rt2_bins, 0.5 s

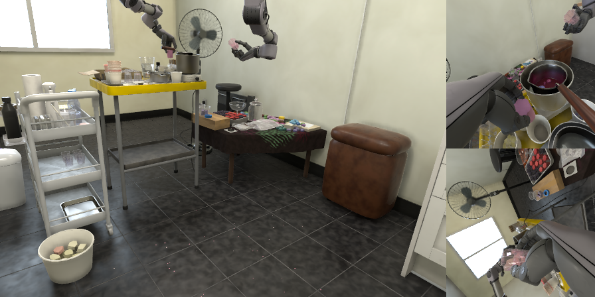R 442 -1 985, -9 86 51, 43 49 -76, 31, tips 15 24 124, 23 70 125, 5 71 124, -12 43 55, -28 40 51. L 422 440 931, -17 -22 -96, -84 55 2, 26, tips 15 -28 124, 22 -69 125, 5 -68 125, -12 -43 56, -28 -41 50. Base. Camera -1210 -704 1009, 85 39 -34, 43 -90 4

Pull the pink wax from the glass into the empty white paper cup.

0 128 128 128 128 128 128 212 128 128 128 128 128 128 128 128 128 128 128 128 128 128 128 114 127 93 139 118 130 226 128 132 130 128 125 129 128 126 129 128 128 128 128 128 128 128 128 128
